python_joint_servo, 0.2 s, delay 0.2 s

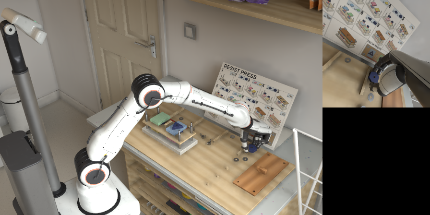R joints 15 36 88 21 26 -45, 772 -136 40, 0 0 -100, 100 2 0, 39, tips 22 37 177, 33 98 178, 9 97 178, -14 59 81, -30 58 74. Torso joints 495. Base. Camera -289 -1033 1185, 45 69 -56, 82 -58 -5
arm.servo_j([0.270, 0.622, 1.542, 0.358, 0.455, -0.793])
arm.gripper.move(0.039)
arm.move_thumb(0.022, 0.037, 0.177)
arm.move_index(0.033, 0.098, 0.178)
arm.move_middle(0.009, 0.097, 0.178)
arm.move_ring(-0.014, 0.059, 0.081)
arm.move_little(-0.030, 0.058, 0.074)
torso.move(0.495)
base.move(0.000, 0.000, 0.000)

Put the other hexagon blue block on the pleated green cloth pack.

arm.servo_j([0.215, 0.441, 1.657, 0.305, 0.532, -0.792])
arm.gripper.move(0.024)
arm.move_thumb(0.022, 0.049, 0.174)
arm.move_index(0.032, 0.092, 0.177)
arm.move_middle(0.009, 0.091, 0.176)
arm.move_ring(-0.015, 0.061, 0.080)
arm.move_little(-0.030, 0.059, 0.072)
